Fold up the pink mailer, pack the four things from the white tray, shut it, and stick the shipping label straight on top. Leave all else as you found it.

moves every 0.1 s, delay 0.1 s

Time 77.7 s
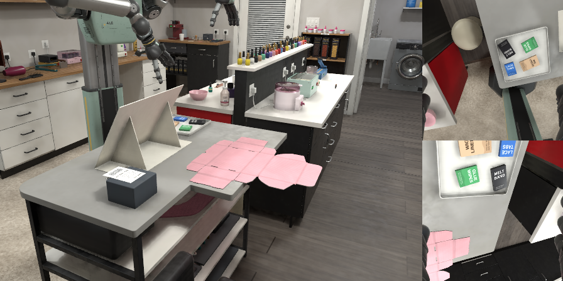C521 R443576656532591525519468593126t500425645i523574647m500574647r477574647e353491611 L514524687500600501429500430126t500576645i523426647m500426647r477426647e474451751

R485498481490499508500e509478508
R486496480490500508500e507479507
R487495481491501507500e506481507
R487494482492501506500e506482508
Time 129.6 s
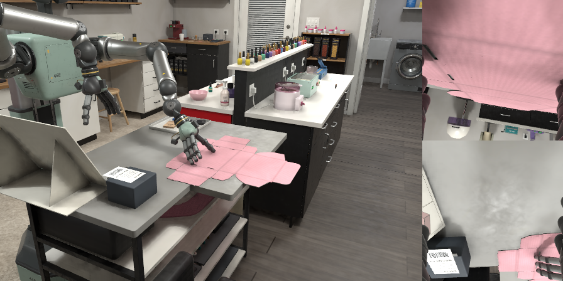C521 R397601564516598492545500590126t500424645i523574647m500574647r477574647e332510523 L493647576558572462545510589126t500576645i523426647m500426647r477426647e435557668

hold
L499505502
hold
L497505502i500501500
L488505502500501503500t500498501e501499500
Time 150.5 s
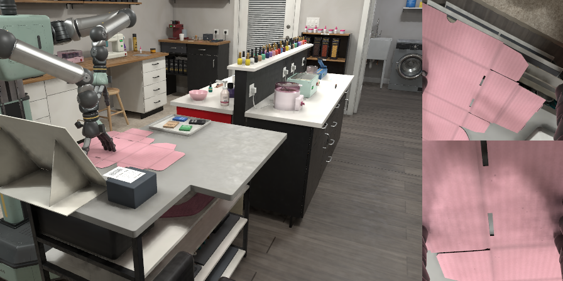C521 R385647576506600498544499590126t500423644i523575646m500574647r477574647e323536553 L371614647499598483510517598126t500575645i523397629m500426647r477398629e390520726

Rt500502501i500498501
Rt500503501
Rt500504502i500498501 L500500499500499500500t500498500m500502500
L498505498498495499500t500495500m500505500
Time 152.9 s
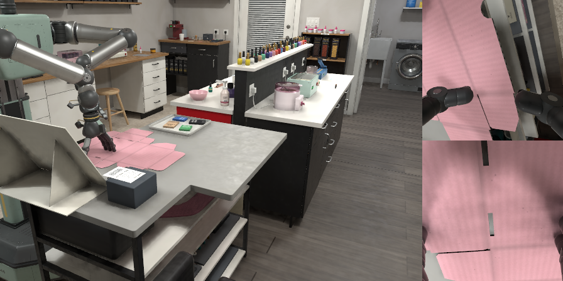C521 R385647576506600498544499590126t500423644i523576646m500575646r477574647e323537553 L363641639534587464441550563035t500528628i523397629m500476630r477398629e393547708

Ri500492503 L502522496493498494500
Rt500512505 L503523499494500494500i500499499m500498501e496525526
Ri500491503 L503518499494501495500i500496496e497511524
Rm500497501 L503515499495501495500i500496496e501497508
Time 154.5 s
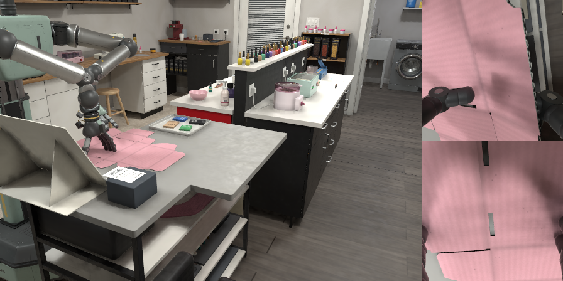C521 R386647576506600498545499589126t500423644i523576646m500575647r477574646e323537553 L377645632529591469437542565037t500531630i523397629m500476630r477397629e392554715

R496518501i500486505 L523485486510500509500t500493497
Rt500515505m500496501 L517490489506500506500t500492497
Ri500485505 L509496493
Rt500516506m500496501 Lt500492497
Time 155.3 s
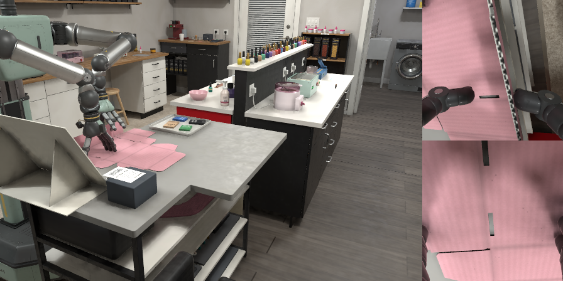C521 R386647576506600498545499589126t500423645i523576646m500574647r477574646e323537553 L383642630520596479433529569034t500527629i523397629m500476630r477397629e392549710

Ri500483505
Rt500517505
hold
Ri500482505 Lt500493497
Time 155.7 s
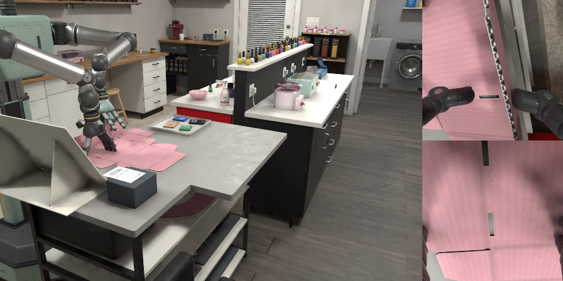C521 R386647576506600498545499589126t500423645i523576646m500574647r477574646e323537553 L383642630520596479433529569033t500526629i523397629m500476630r477397629e392549709

Rt500518506i500482506 L508499493501501501500
Ri500481506 L519499489503502502500
L525503486504502504500
R495518501499498500500 L526509486505501505500
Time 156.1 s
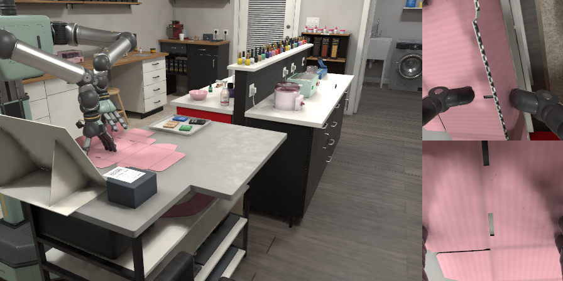C521 R386647576506600498546499589126t500423644i523576645m500574646r477574646e323537553 L387642628517597482434525571032t500526629i523397629m500476630r477397629e392548706

Ri500480506 L522513487504500504500e498500479
Rt500519506i500480506m500496501 L517515490503500502500t500496498
R495518501i500479507 L513513492t500497500
Rm500496501 L509511494
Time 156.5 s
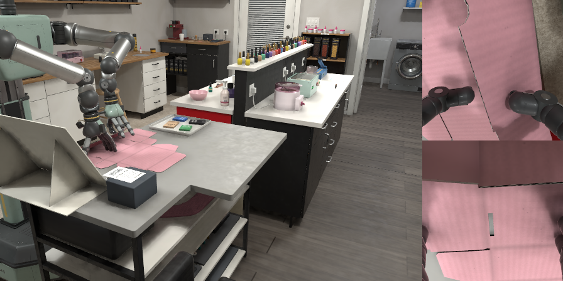C521 R386646575507600497547499588126t500424644i523576646m500573647r477574646e323537553 L394646625512599488432517572030t500523624i523397629m500476630r477397629e392549700

Ri500479507 L507508494t500498504
Ri500478507m500497501 Lt500499506
Rm500498501 Lt500499507
Rt500519507 L505503496498502499500t500500508
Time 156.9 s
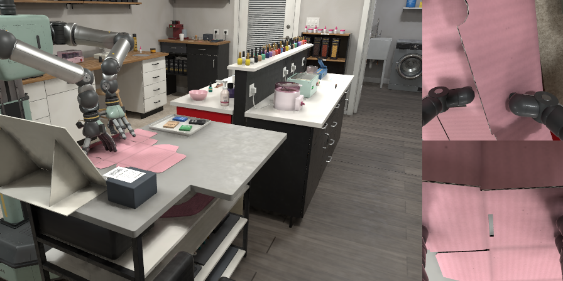C521 R386646575507600497547499588126t500424644i523576646m500573647r477574646e323537553 L394646624512599488432517572030t500524623i523397629m500476630r477397629e392549700

Ri500477507 L504497497498504499500t500500508
Rt500520507m500499501 L499494500497503497500t500500508
L493493504495502496500t500500507
L486494507494501496500
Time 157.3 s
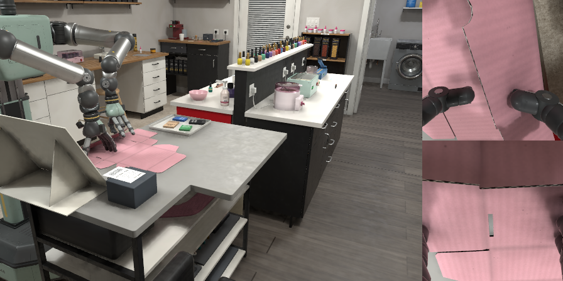C521 R386646575506600498547499589126t500424645i523576646m500573647r477574646e323537553 L394643624514598485435520573031t500525630i523397629m500476630r477397629e392547704

Ri500476507m500499501 L483496509495500496500t500501503
L482498509495500496500t500501501
L483499509495501496500t500501499
Rt500520505i500475506 L486488507496501496500t500501498
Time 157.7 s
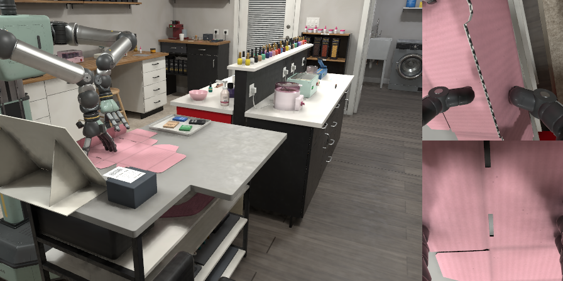C521 R386646575506600498546499589126t500424645i523575646m500573647r477574646e323537553 L387641628520595477437530572032t500525634i523397629m500476630r477397629e393548712

Rm500499500 L491471504497500497500t500501496e501482506
Rm500500499 L499467505498504498500
Ri500475506 L507477508501510500500t500500496
Ri500474507 L515486511503514501500t500500498
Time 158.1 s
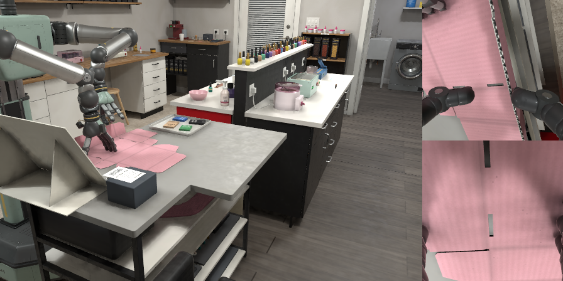C521 R386646575507600498546499589126t500424644i523575646m500573647r477574646e323537553 L384630631523594473442535573033t500526630i523397629m500476630r477397629e393541718

Rt500520506i500474507 L519492512504517501500
Rm500501500 L521494513504518501500
Ri500473507 L521494513503518502500
L520494512503518502500
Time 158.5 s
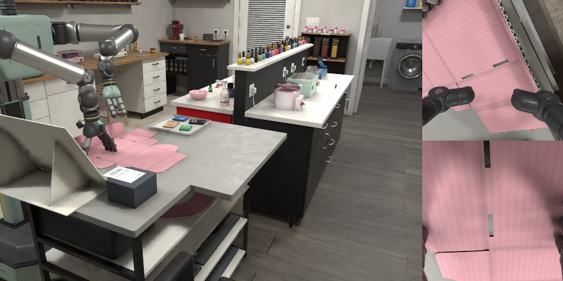C521 R386646576506600498546499589126t500424644i523575646m500574647r477574646e323537553 L393626637513595473464530589033t500526629i523397629m500476630r477397629e392539727

Rt500521507 L520494513504519501500
Ri500472507 L520495513504518501500
L520495512504518501500e499489503
L521495511504518501500
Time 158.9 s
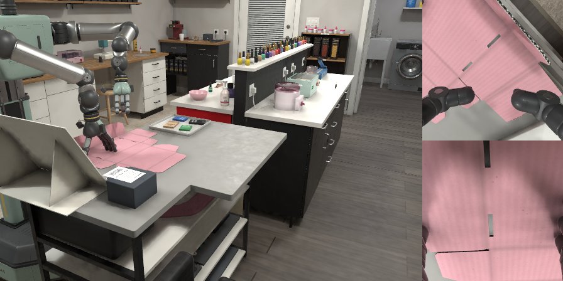C521 R386646576506600498546499589126t500424645i523575646m500574647r477574646e323537553 L401624643505597475487525596033t500526629i523397629m500476630r477397629e391535731

L522496509504518501500
Ri500471507 L524504499502518500500
Rm500501500 L529513485501518498500
L532520477500518498500
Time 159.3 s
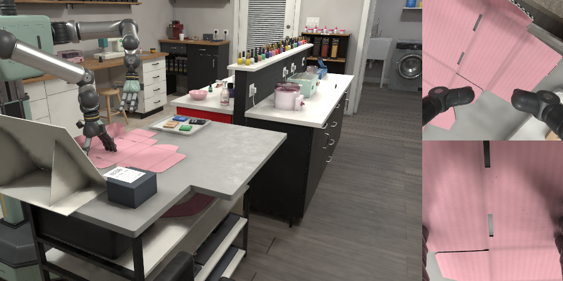C521 R386646576506600498546499589126t500424645i523575646m500574647r477574646e323537553 L412625643498598479517521596033t500526629i523397629m500476630r477397629e392534725

L534521474500519497500
Rt500522507i500471508 L534521475500519497500
Ri500470508 L533520476499518497500
L525515482499513497500
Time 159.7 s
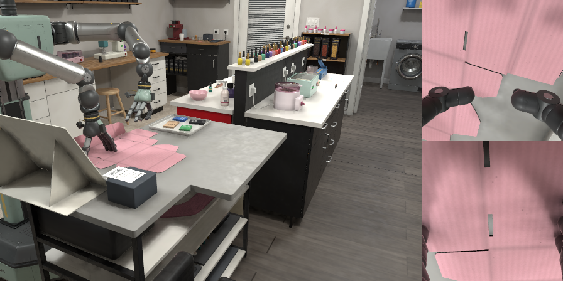C521 R386646576506600498546499589126t500424645i523575646m500574647r477574646e323537553 L425633634494598480540521589033t500526629i523397629m500476630r477397629e393538706

L512506491
L503501498500501499500
hold
Ri500469507 L500500500
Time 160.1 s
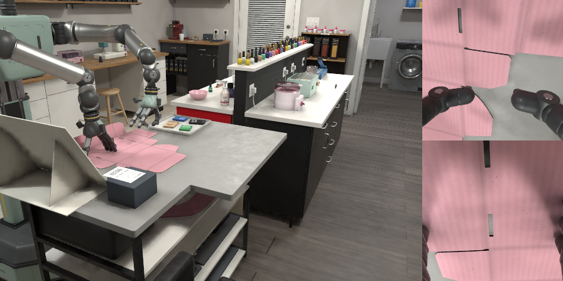C521 R386646576506600498546499589126t500424645i523575647m500574647r477574646e323537553 L430636631495598479549521585033t500526629i523397629m500476630r477397629e393539702

Rt500522506
L502512498
L505531495e497515483
L506536495
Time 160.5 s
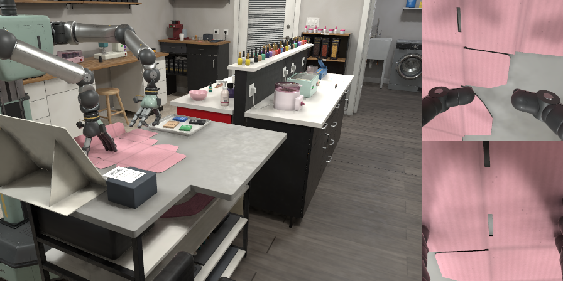C521 R386646576506600498546499589126t500424645i523575646m500574647r477574646e323537553 L431642630495598479548521585033t500526629i523397629m500476630r477397629e392542699

L503525496
L501517499
Ri500468507 L500515500
Rm500499500 L500511500
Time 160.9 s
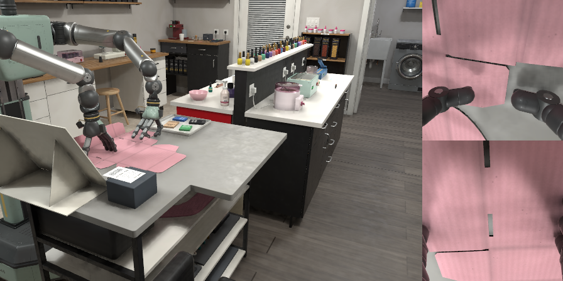C521 R386646576506600498546499589126t500424645i523575647m500574647r477574646e323537553 L432650629495598479548521585033t500526629i523397629m500476630r477397629e391547695

hold
Lt500500501
Ri500468506
hold
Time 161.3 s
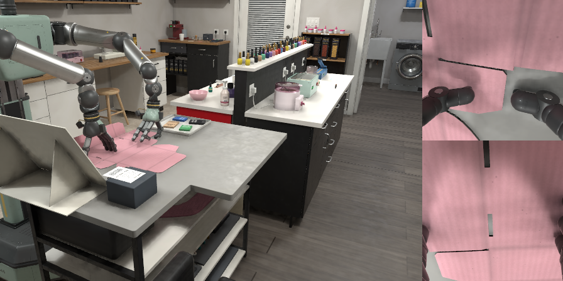C521 R386646576506600498546499589126t500424645i523575647m500574646r477574646e323537553 L432652629495598480548520585032t500526628i523397629m500476630r477397629e391548695

L498503497
L497503494t500501502
L495503492
Rt500522506i500468507 L495503492
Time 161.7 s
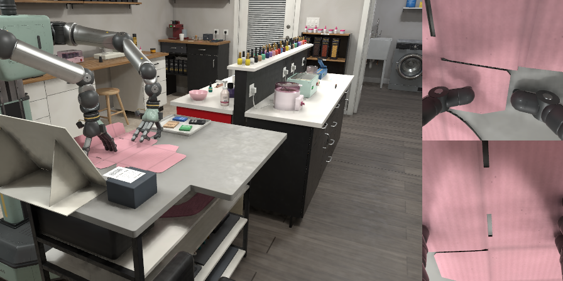C521 R386646576507600498546499589126t500424645i523574646m500574647r477574646e323537553 L431652628496598480548520585033t500526628i523397629m500476630r477397629e391548694

L495503492
L494502491
L494498491
L495493493
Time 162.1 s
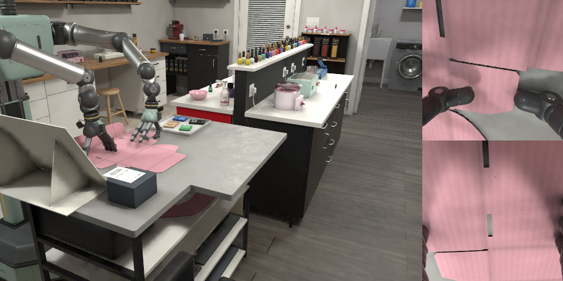C521 R386646576507600498546499589126t500424645i523574646m500574647r477574646e323537553 L430651626496598480548519586037t500530630i523397629m500476630r477397629e391547693

L495489493t500495500
L495486493t500493498
Ri500467507 L494485491t500491497
L493484488t500489496
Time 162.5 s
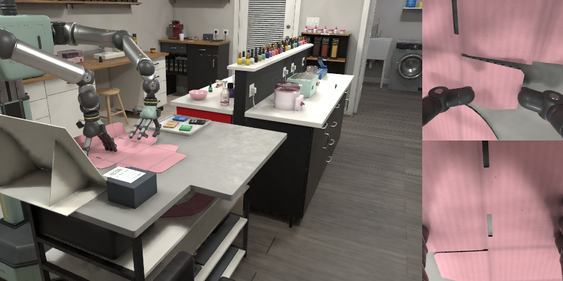C521 R386646576506600498546499589126t500424645i523574646m500574647r477574646e323537553 L430645625496598480548520585039t500533632i523397629m500476630r477397629e391544694

Rm500501500 L491485485t500488496
Rt500522507i500467508 L489487482t500487496
L488490480t500487496
L486493478t500487497
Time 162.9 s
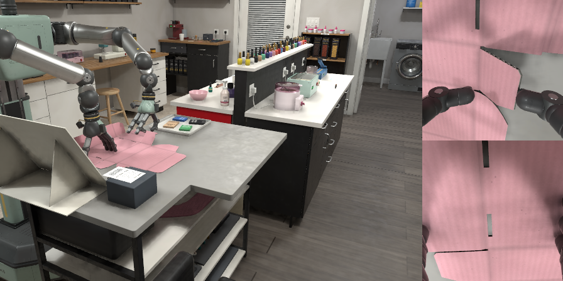C521 R386646576507600498546499589126t500424645i523574647m500575646r477574646e323537553 L428638621496598480548520586034t500527627i523397629m500476630r477397629e391541692

L488499482t500490498
Rm500499500
Lt500500503
Lt500504505
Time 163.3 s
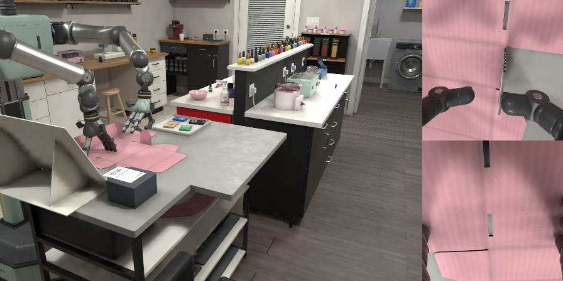C521 R386646576507600498546499589126t500425645i523574647m500574646r477574646e323537553 L425637616495598479548520585022t500515623i523397629m500476630r477397629e390540690

Lt500506507
Rt500521506 L499506501499500499500t500504506m500504500
Ri500467507 L501509502498499495500t500502506m500505500
L502512503498498493500m500505500
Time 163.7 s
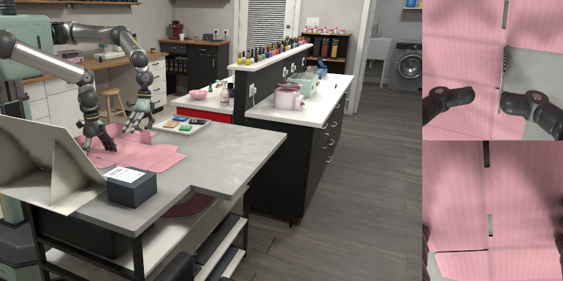C521 R386646576507600498546499589126t500425645i523574647m500574646r477574646e323537553 L426637617501597478549519585017t500514622i523397629m500479630r477397629e391540693

L502514503497498493500t500503506m500505500
L503516503497498492500t500504507m500505500
Ri500466506 L503517503497498492500
Rt500520506 L502515501498498495500t500506510m500503500
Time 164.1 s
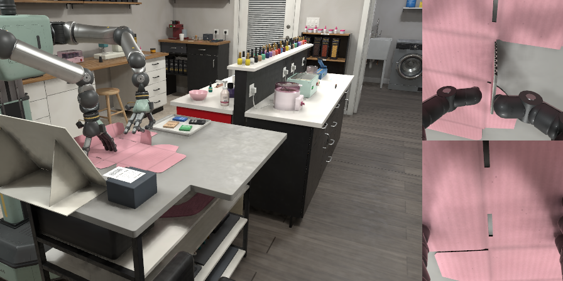C521 R386646576507600498546499589126t500425645i523574647m500574646r477574646e323537553 L428639619513596473548518586007t500509618i523397629m500484630r477397629e392542701

Lt500510511i500501501m500503499r500501501
Lt500508510i500505504m500507496r500504504
L499512498t500505510i500506505m500511494r500506505
Li500506505r500506505
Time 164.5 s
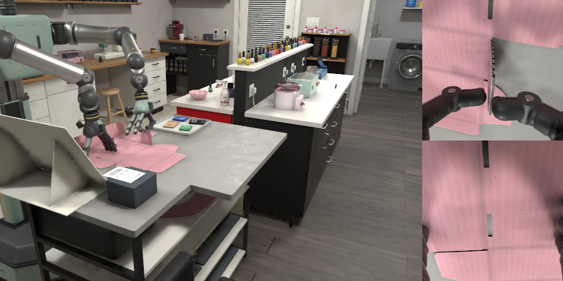C521 R386646576507600498546499589126t500424645i523574646m500574646r477574646e323537553 L428640619513595473548518586001t500508616i523401632m500490628r477400631e392542702

Lt500503510i500506505m500510495r500506505
Lt500500509i500506505m500514492r500506505
Li500507505r500506505
Lt500500509i500507505m500516491r500506504
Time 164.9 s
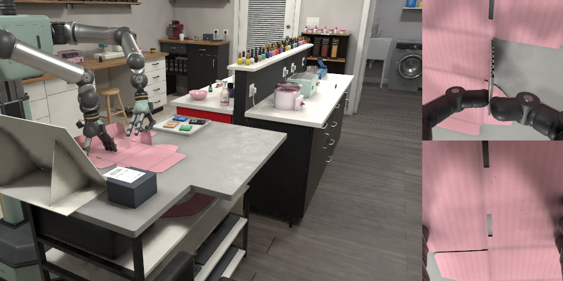C521 R386646576507600498546499589126t500424645i523574646m500574646r477574646e323537553 L427639619513595473548518586000t500507616i523407637m500490628r477407637e392542702

Lt500500509r500504503
Li500505503r500503502
Rt500520505i500466507 Lt500499506i500503502r500504502
L500508500t500501506i500500499m500513492r500501501
L500502500t500509510i500492494m500502498r500493495
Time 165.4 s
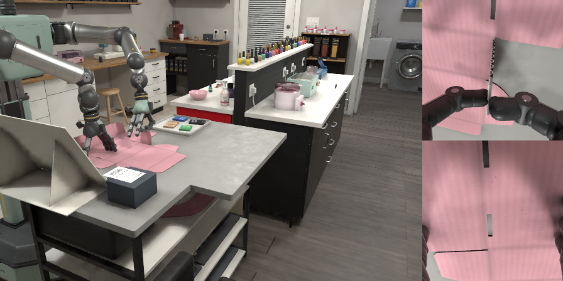C521 R386646576507600498546499589126t500424645i523574646m500574646r477574646e323537553 L427639619513595472548518586000t500506617i523414641m500490628r477413641e393542702

L500500499t500517512i500490493m500490501r500486490e500495497
Rt500521506 Lt500519512i500487491m500485502
Lt500520511i500489492m500484503
L499505499t500518509m500491502r500495496
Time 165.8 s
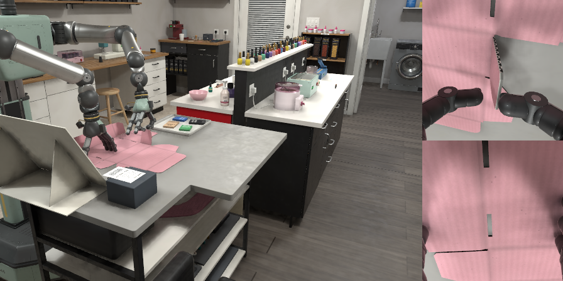C521 R386646576507600498546498589126t500424644i523574646m500574646r477574646e323537553 L428638619513595473548517586026t500521624i523399631m500477630r477400632e393540702

Lt500515508
Rt500521507 Lt500512507i500498498
Lt500508507
Lt500503505m500501500
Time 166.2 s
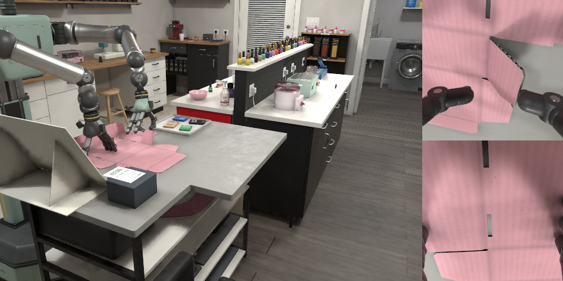C521 R386646576507600498546498589126t500424645i523574647m500574646r477574646e323537553 L428638620514596474547517587044t500537631i523399631m500475631r477399630e393540702

Ri500467507 L498503495499501502500t500498503
L497499496500503508500t500493501
L496496497501504513500t500489500
L497496500502504514500t500488499
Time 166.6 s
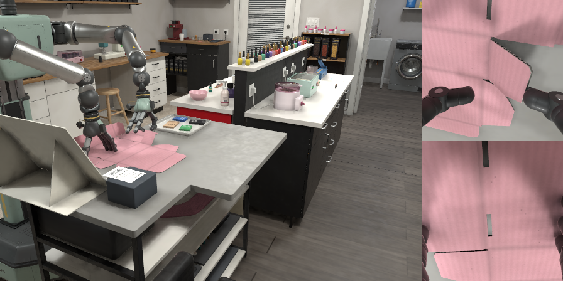C521 R386646576507600498546499589126t500424645i523574647m500574646r477574646e323537553 L428637620504597475548520585042t500536632i523399631m500476631r477399630e392540699

L499500504501503511500t500488498
L504506510500502507500t500490498
L508511516498501504500t500492498
L510513518495500503500t500495498
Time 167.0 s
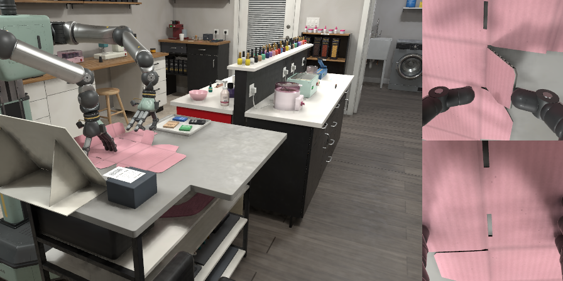C521 R386646576507600498546499589126t500424645i523574646m500574646r477574646e323537553 L429640625491596474548527583030t500523630i523399631m500476631r477399630e392541697

L509514517494500503500t500501499
L506516509495500503500t500503499
L502518502496500502500
L500512499
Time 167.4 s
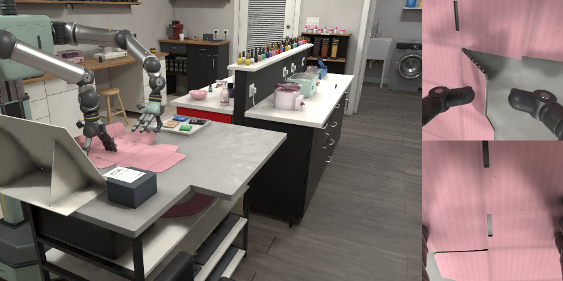C521 R386646576507600498546499589126t500424645i523574646m500574646r477574646e323537553 L431646629488594468547534581031t500525629i523399631m500476631r477399630e392547702

hold
Ri500467508 Lt500501500
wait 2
L500500499
L501501498
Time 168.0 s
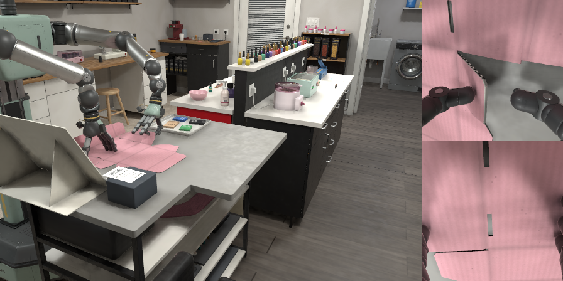C521 R386646576507600498546499589126t500425645i523574647m500574646r477574646e323537553 L431647629488594467547534581032t500526629i523399631m500476631r477399630e392547702

Ri500467507
hold
hold
L495501490501500500500t500498500i500498498m500502500
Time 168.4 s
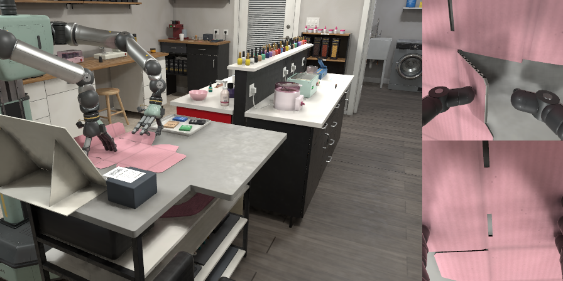C521 R386646576507600498546498589126t500425645i523574647m500574646r477574646e323537553 L431647628488594467547534581032t500526629i523399631m500476631r477399630e392548702

Ri500467506 L489500480503500499500m500502499
L487498476506500497500t500496498i500501500m500506497r500501501
L489495479509499495500t500498500i500498498m500502500r500499499
L491494483511499494500t500498499i500498498m500503499
